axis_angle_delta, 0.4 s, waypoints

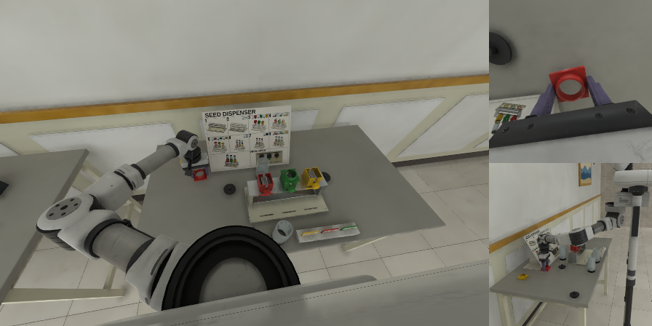R 711 137 55, 0 0 -100, -8 100 0, 59. Base. Head -8 52. Camera 244 -11 708, 61 -9 -79, -15 -99 0

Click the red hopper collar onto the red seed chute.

position: -6.1 -10.4 9.5; rotation: -0.09 0.06 -0.99 2.0; gripper: 5.0
